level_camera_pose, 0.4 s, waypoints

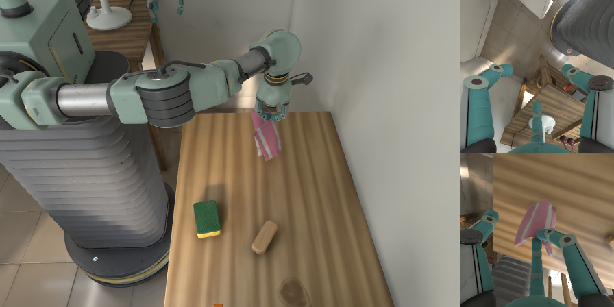R 116 615 646, 4 99 16, -24 17 -96, 46, tips 0 -76 147, 8 2 146, -8 4 146. L -228 508 1038, 0 100 0, -40 0 -92, 89, tips 0 53 147, 45 -26 147, -46 -27 147. Camera 1602, 0 77 63, 100 0 0
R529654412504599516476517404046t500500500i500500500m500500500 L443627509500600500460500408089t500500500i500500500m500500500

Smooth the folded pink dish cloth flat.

R526654419509598515447517417031i496500498m504499498 L443627509500600500460500408090
